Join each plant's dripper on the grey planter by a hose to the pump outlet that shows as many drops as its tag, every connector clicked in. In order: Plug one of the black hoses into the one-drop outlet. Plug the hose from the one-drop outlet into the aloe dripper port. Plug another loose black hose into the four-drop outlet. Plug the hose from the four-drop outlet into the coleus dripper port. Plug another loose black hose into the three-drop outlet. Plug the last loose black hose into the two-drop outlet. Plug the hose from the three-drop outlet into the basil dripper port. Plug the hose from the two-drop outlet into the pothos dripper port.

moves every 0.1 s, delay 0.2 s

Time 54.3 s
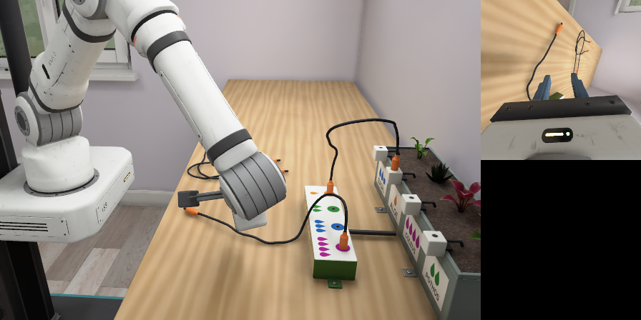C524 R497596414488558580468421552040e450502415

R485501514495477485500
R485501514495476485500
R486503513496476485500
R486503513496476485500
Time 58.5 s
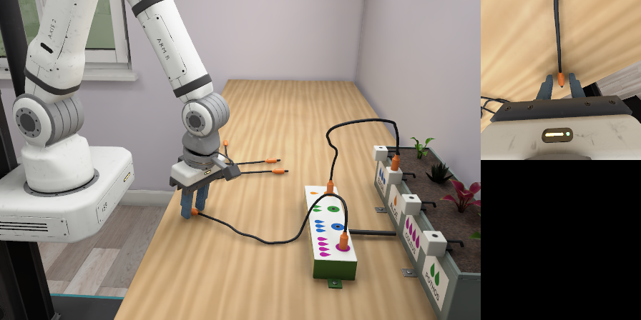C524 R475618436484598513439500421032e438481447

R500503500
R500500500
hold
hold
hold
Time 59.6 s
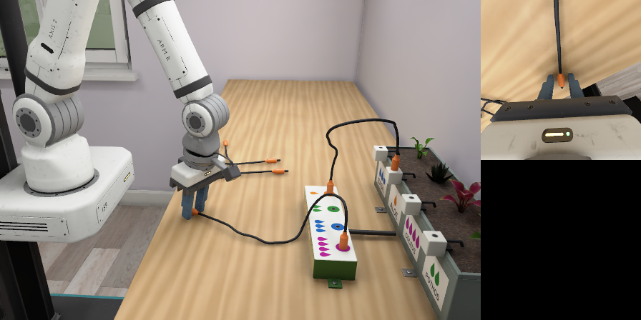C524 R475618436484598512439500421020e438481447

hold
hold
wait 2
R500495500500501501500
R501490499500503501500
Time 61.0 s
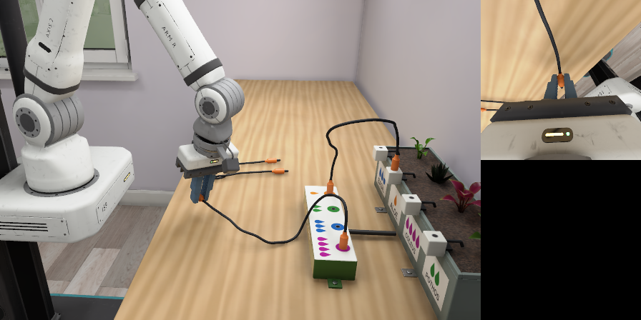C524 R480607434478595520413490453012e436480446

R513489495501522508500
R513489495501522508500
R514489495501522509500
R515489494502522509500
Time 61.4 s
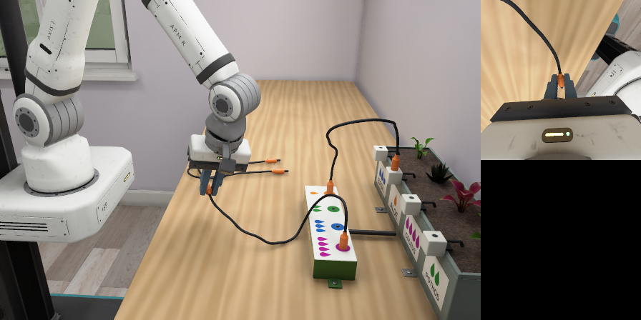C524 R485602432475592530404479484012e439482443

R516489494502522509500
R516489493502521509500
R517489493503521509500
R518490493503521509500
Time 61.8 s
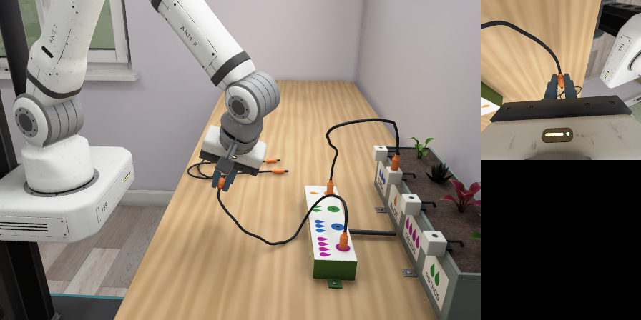C524 R492597429474587541407465516012e443486438

R519490493503521509500
R519490493503521510500
R519490492504521510500
R520491492504521510500
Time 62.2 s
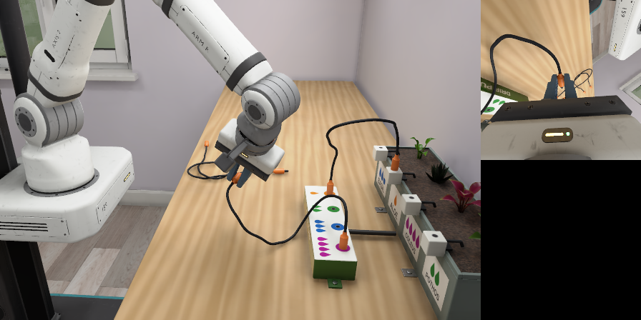C524 R500593426477582553423452542012e447490433

R520491492504521510500
R521491491504521511500
R521491491505520511500
R522492492505520511500
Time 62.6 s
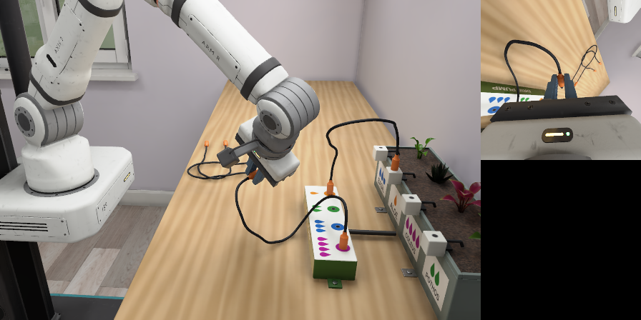C524 R509589423484575564448438559012e451495428

R522492492506520511500
R522492491506520511500
R522492491506520511500
R522492491506520511500
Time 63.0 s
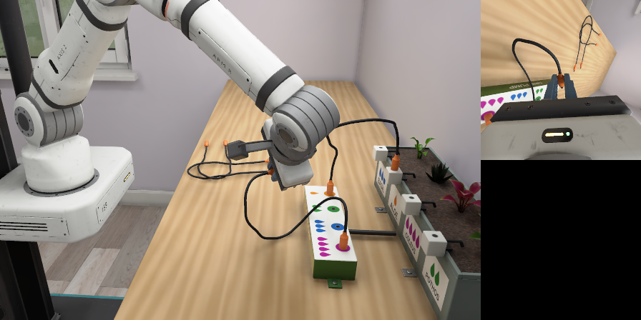C524 R519585419493567574479427565012e455501422

R522493491507520511500
R522493491507519512500
R522493492507519512500
R523494492508519512500
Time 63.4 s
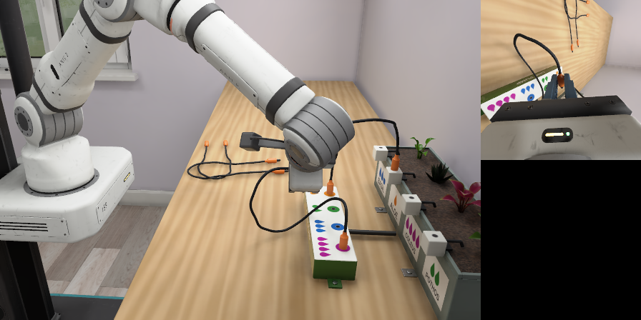C524 R528582415504559580512420559012e458506417

R522494491508519512500
R522494491508519512500
R522494492509518512500
R523495492510518512500
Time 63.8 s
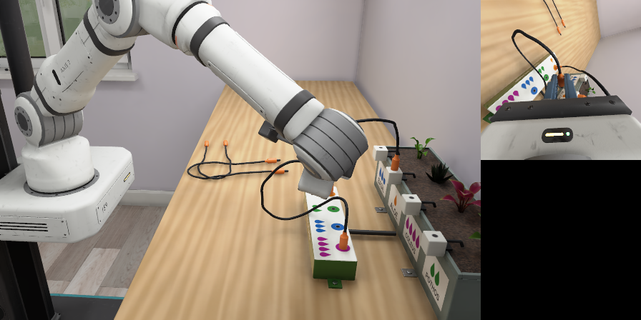C524 R538579411518552584541419541012e460511414

R522496492510518512500
R521496492510518512500
R521496492510517512500
R521497492510517513500
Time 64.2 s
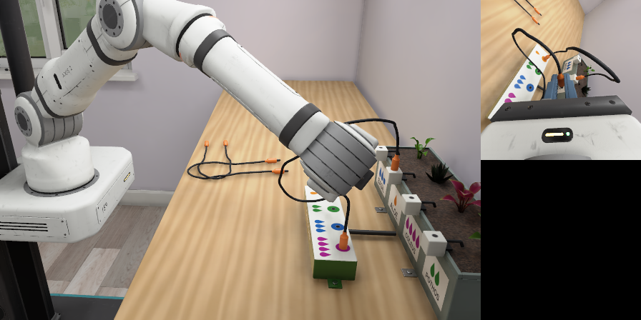C524 R548578408532544584564424515012e461515411

R520497493511517513500
R519496493512516512500
R519498493512516513500
R519499494512516513500
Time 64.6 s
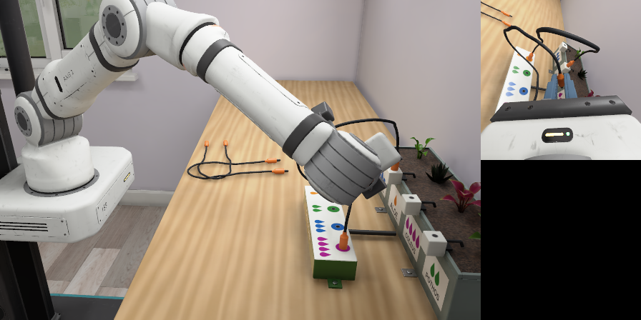C524 R557576404545537581577438485012e463518410

R518499495512515513500
R516499495513515513500
R515500495514515513500
R514501496514514513500
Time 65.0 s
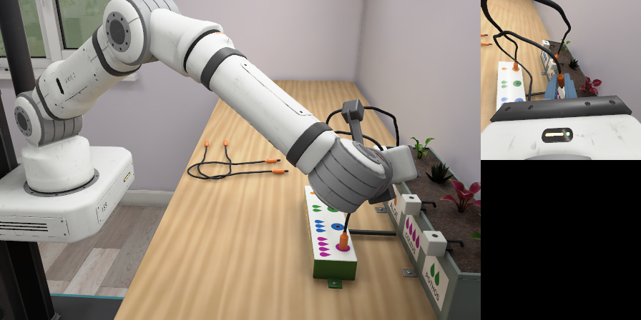C524 R565576402557533576581460457012e464520410

R514502497513513512500
R513503498513512512500
R510504499512509510500
R508505500509507508500
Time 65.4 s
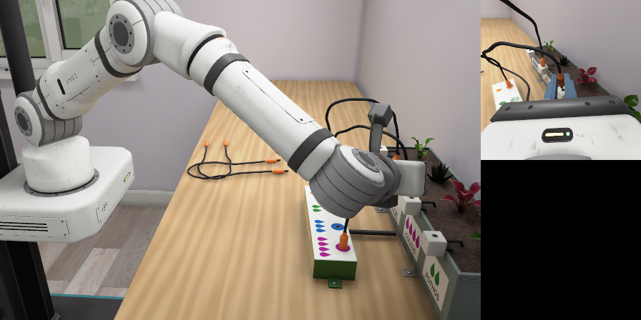C524 R571577400566529570575486435012e465521411

R507505501506505505500
R504504502503503503500
R502503501
hold
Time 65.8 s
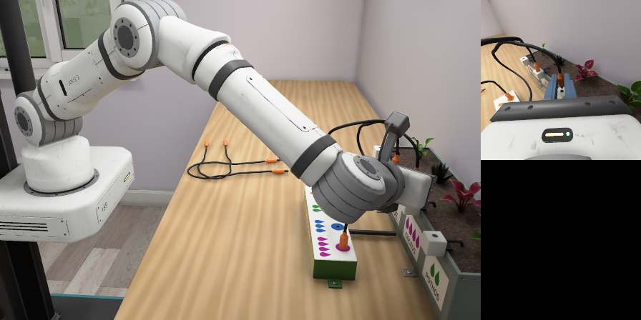C524 R574579401568528567570500429012e466522411

hold
hold
hold
hold
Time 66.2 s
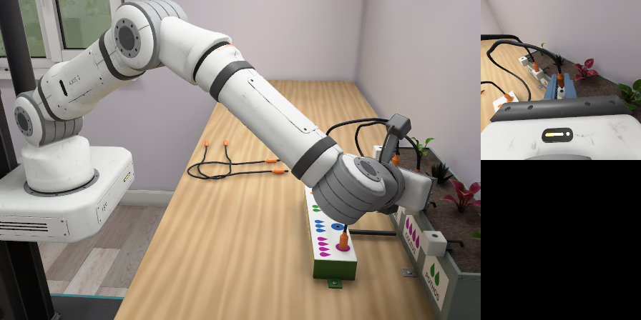C524 R574579401569528567570500429012e466522411

R500500500
R499502500
R499505500
R499505499
R500505500
R500505500
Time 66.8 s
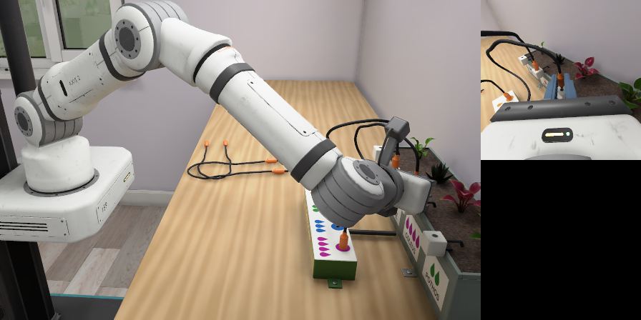C524 R574581401569528567570500429012e466523411

R500506500
R499506500500500501500
R500507500
R500508500499500501500
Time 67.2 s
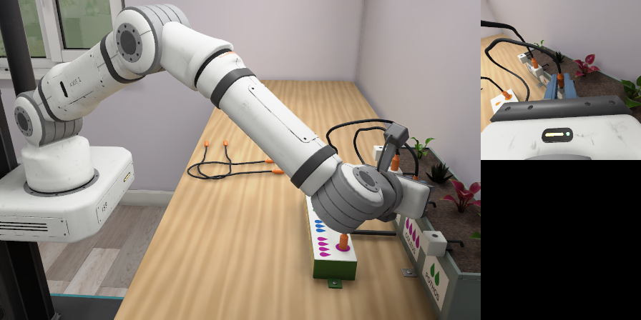C524 R574583401569528567570500429012e467524410

hold
hold
hold
hold
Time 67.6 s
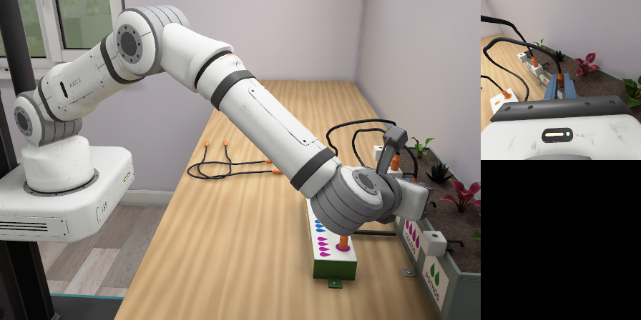C524 R574584401568528567570500429012e467524410

R500506499
R500509499499500502500
R500511499
R500513499
R500516499498501503500
R500518499
R500520499497500504500
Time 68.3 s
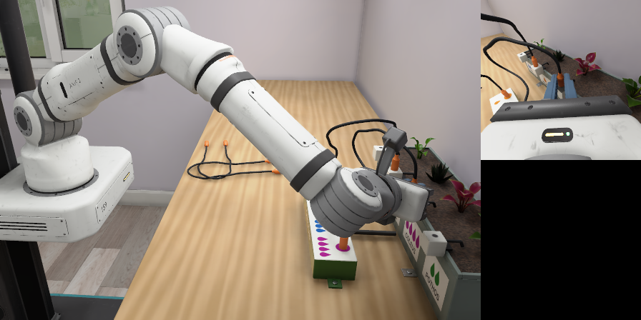C524 R574584401569527567570499429012e467525410

R500522499
R500521499497500505500
R500523499
R500526499
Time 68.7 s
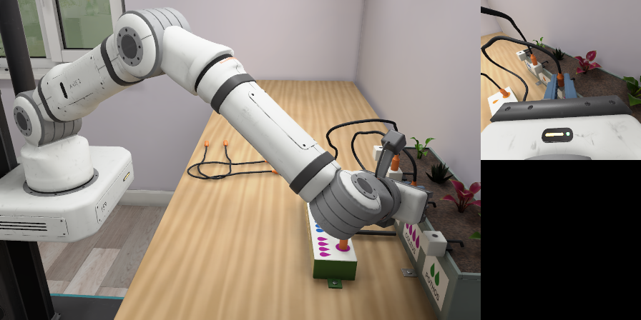C524 R574585401569528567570499429012e467525410

R500528499
R503503499500500500500
hold
hold
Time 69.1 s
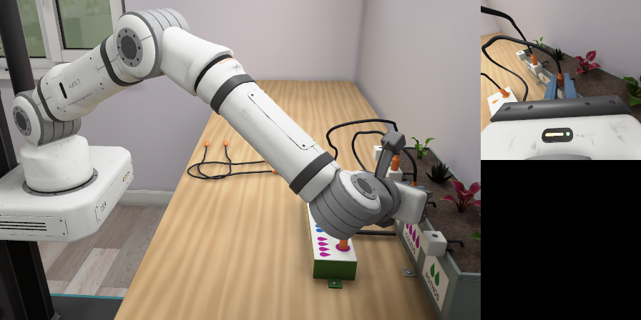C524 R574585401569527567570499429012e467525410

hold
hold
hold
hold
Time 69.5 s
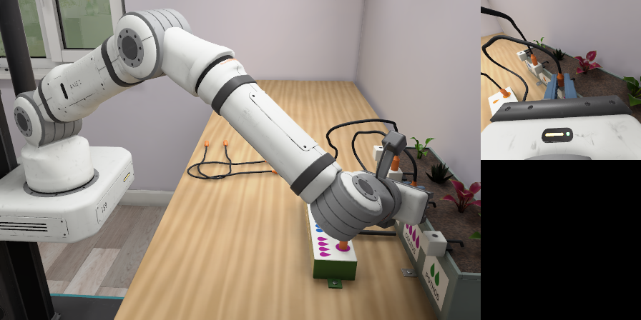C524 R574585401568527568571499429012e467525410

R502500499
R502497499
R502496499
hold
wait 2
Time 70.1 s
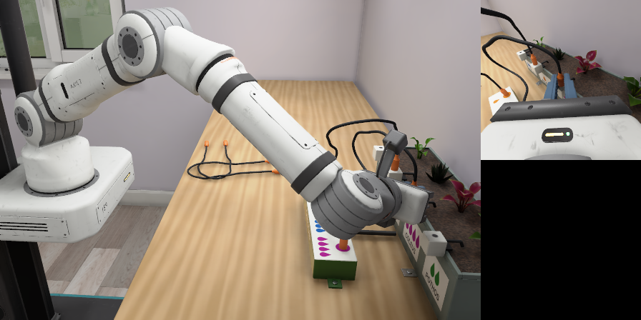C524 R574585401568529567571499429012e467525410

R501497500500501499528
R500497500
hold
R499498499
R497500496
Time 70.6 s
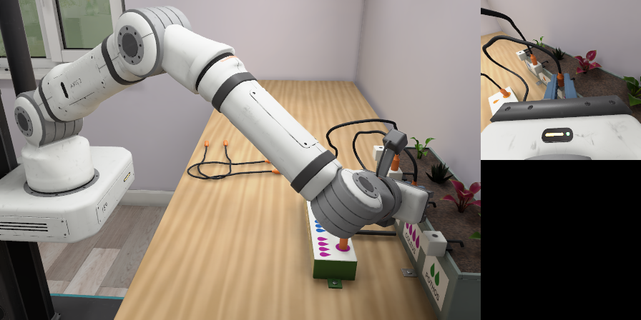C524 R574585401569528567570499429019e467524410

R493498492
R485495486
R477493480
R465490477499498498500
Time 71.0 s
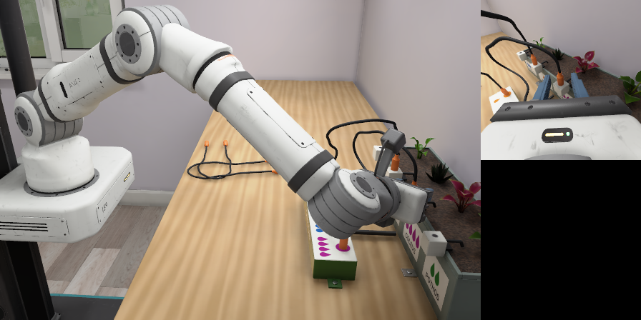C524 R572584398569528567570499429040e465523409

R456488480498495496500
R453489489496490490500
R455491499494484484500
R461494508492480481500
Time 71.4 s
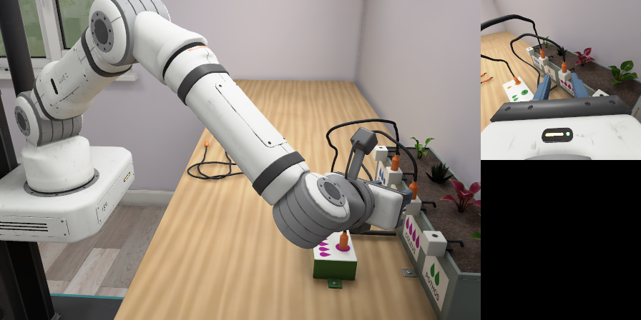C524 R555579390567526570573494432040e456517404

R466495513492479480500
R469497519492479479500
R470498523492480479500
R471499527492480480500
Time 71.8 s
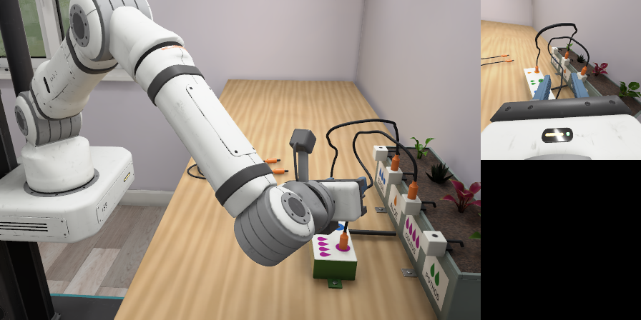C524 R539577393551518584583465457040e454517402

R471500531492479480500
R472501535492479480500
R472502539491479480500
R473503543491479480500
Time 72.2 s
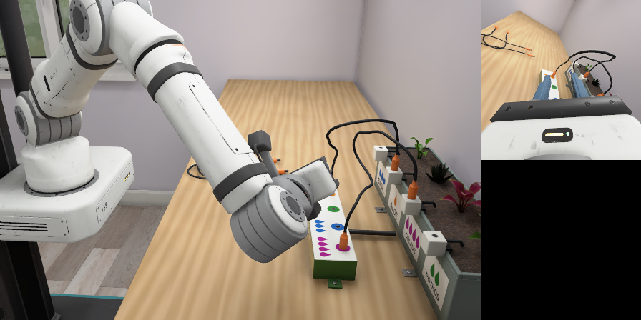C524 R526577405530517594576437487040e454513405

R475504546492480480500
R476506549492480480500
R476507551491479480500
R477508553491479480500
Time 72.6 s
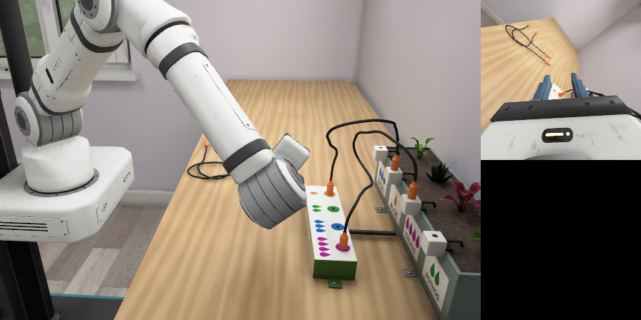C524 R515578424507523597553417516040e454505415

R479509554492480480500
R480509556492480480500
R482510556491480480500
R483511557491480480500
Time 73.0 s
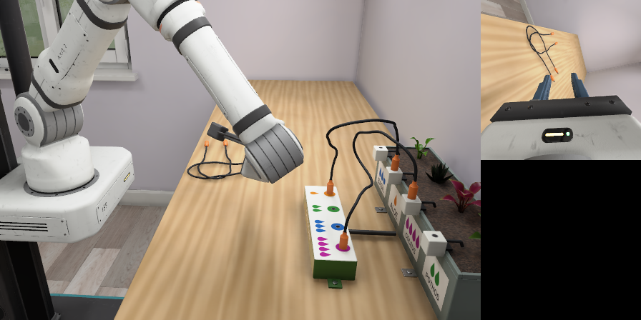C524 R505582447487536592518409538040e454496430

R484512556492480480500
R486513556492480480500
R487514555492481480500
R489514555492481481500
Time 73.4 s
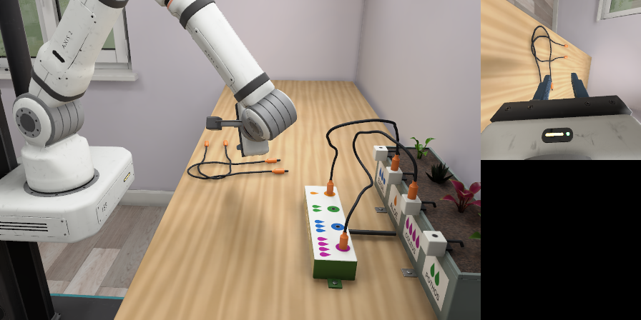C524 R498587472474554580477416549040e450488447

R490514553491481481500
R491515551492481480500
R492515548492480480500
R494516545492481480500
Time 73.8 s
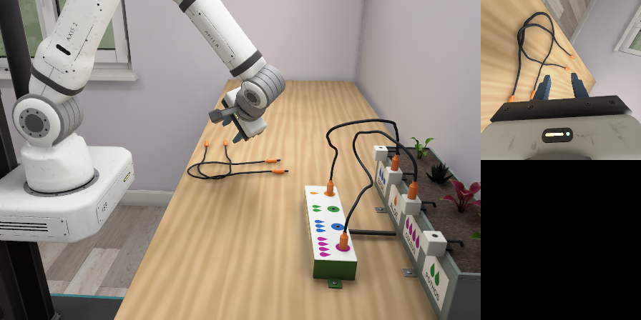C524 R494593496471572563440435546040e445483463

R495516543492481480500
R496515539492481480500
R497516535492481480500
R498516531493481481500
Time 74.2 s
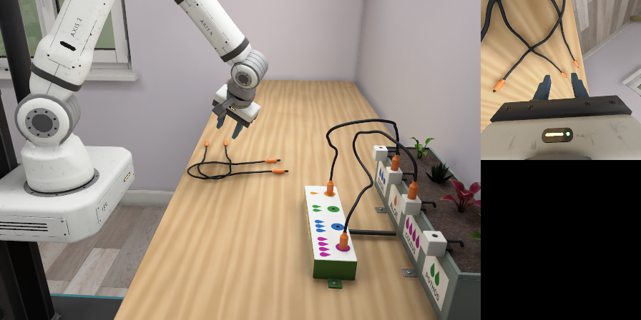C524 R491600516478586546412462529040e441482476

R498515527493482482500
R499515522494486485500
R499515517496489488500
R500513510497493492500
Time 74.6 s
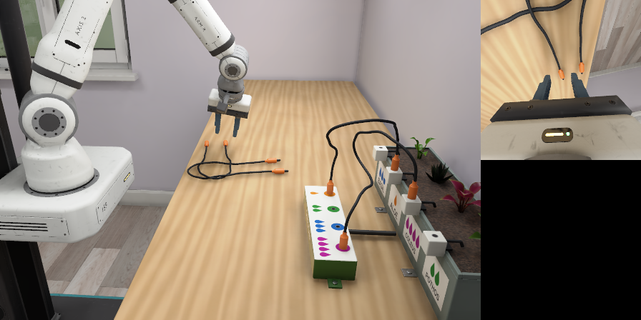C524 R490607529493595531401491505040e438482485

R500510505498496496500
R500505502
hold
hold
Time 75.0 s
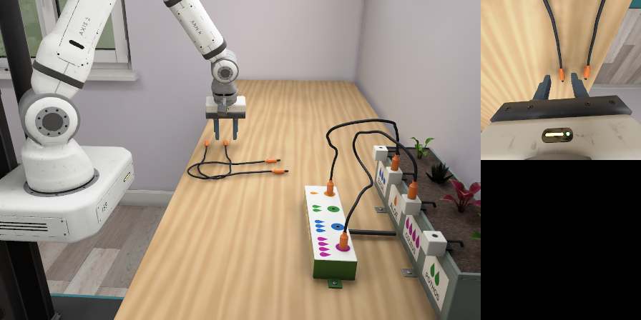C524 R490612534500596527400501496040e439483488

R500500500
hold
R500501501500500500492
R499502502
R499504502
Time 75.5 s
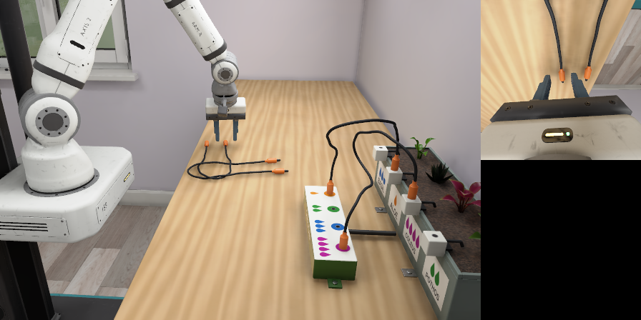C524 R490613534500596527400501496040e439484488

R499504502
R499504502
R500504502
R500505501
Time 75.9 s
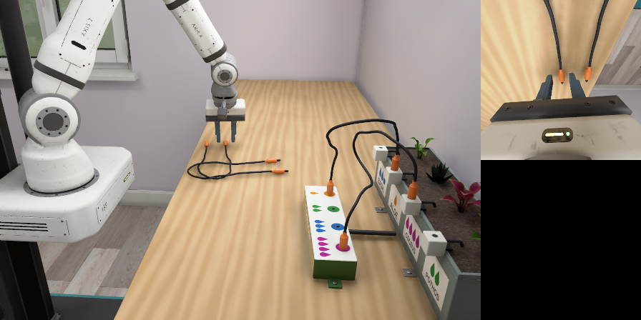C524 R490614535500596527400501496032e440484490

R500505501
R499504501
R500504501
R500504500500500501500
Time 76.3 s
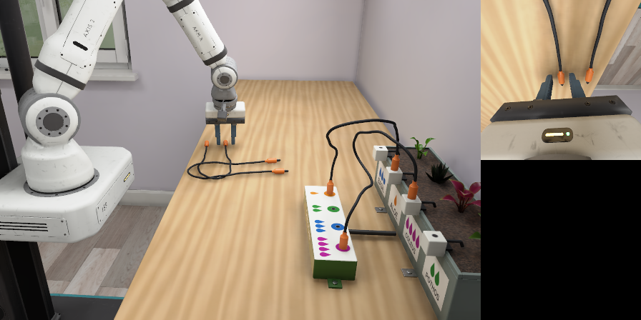C524 R490617535500596527400501496032e441485491

R500503500
R500502500
R500503500
R500500500
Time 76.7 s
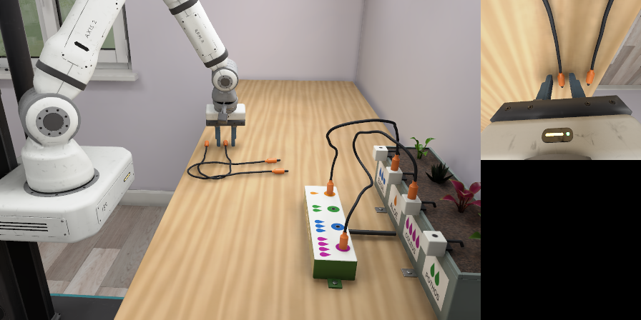C524 R490618535499596527400500496032e442486491

hold
hold
hold
hold
hold
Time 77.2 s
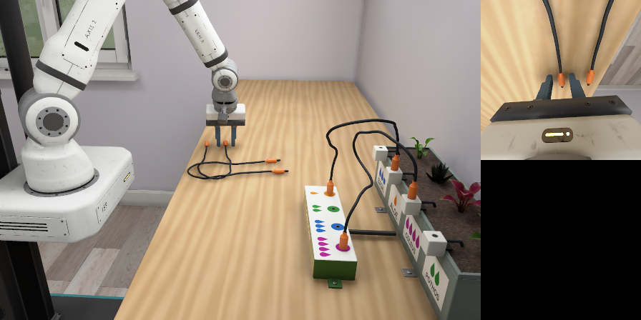C524 R490618535499596527400500496032e442486491

R500500500500500500468
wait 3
R499500500
hold
hold
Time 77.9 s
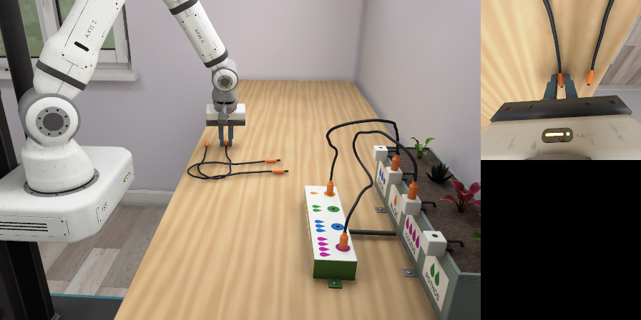C524 R490618535499596527400500496012e442486491

hold
R500496500
R500491500
R500483500
R500476501499500499500
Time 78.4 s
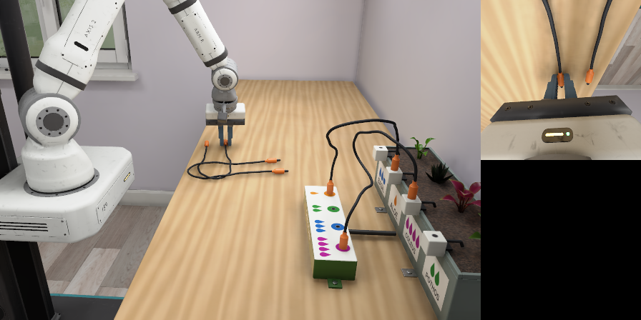C524 R490616535499596527400500496012e441485490

R500467503496498498500
R501460506493496496500
R501456508491496496500
R501453510490496496500
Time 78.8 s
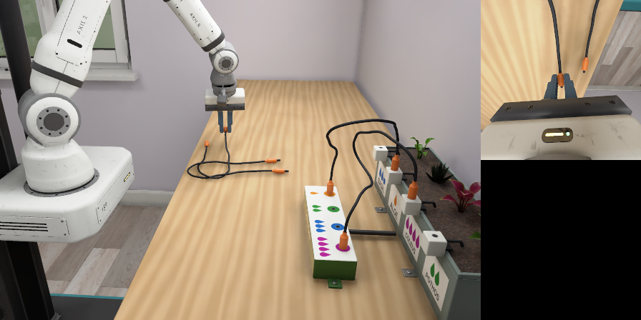C524 R490602537502598522400503493012e432480487

R502452513490496495500
R502453515491496495500
R502454517491496496500
R503454519491496496500
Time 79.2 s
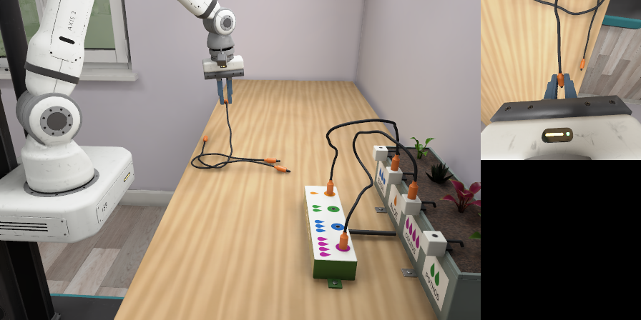C524 R491581542508599508401509486012e423477486

R503455521492496496500
R502457522492496496500
R502460522493496497500
R503463521493497497500
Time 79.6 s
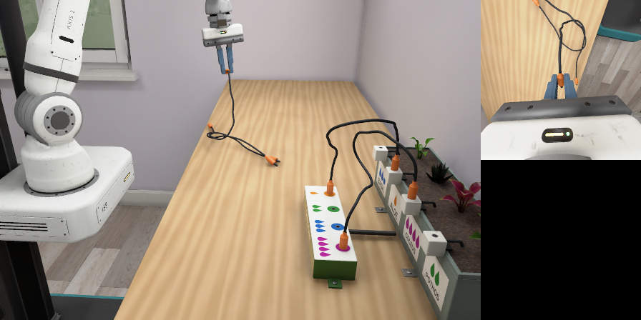C524 R492561551514599496403513479012e421477489

R503469517495497497500
R502477514496498498500
R501484509497499499500
R501491507498499499500
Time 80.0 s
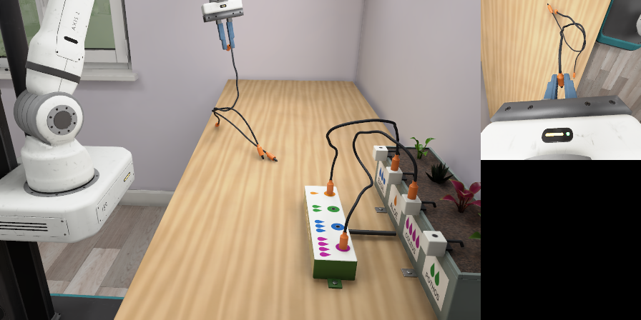C524 R493548559518598488405515474012e422479495

R500496503
hold
hold
hold
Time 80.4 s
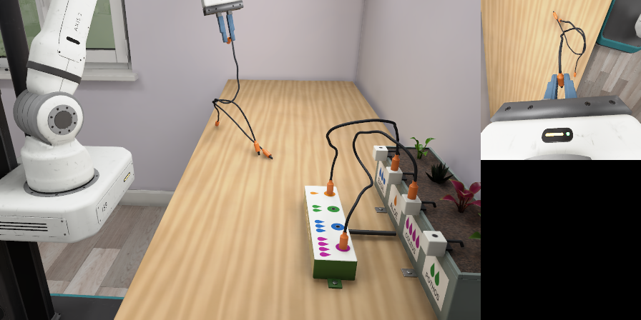C524 R493545561519597487405515473012e422480496

R500499500
hold
R501499498
R502497494499498499500
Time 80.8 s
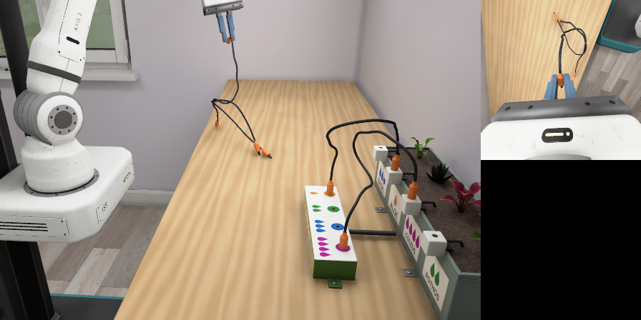C524 R493545561519597487405515473012e422479496

R505494487497496498500
R507490479496495497500
R510487470495493496500
R512482462494491495500
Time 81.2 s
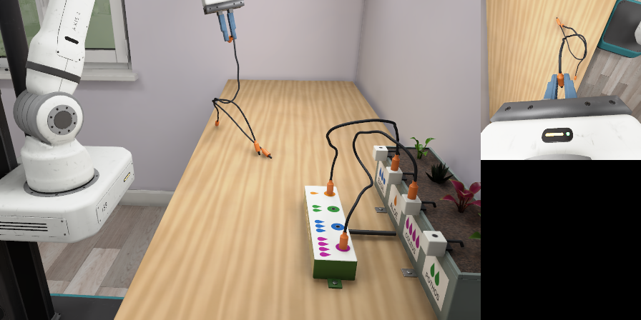C524 R495543555522596484407516468012e421478493

R514480457493489493500
R516479455493488492500
R516478453493488492500
R516478453493488492500
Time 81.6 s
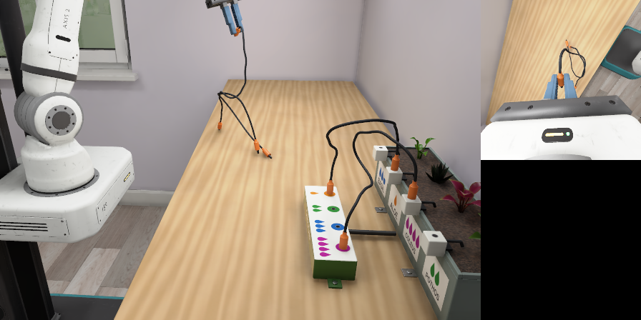C524 R501534537534592480415521452012e415474483

R515479454493488492500
R515480457493488492500
R513482463494490493500
R510485470496492494500
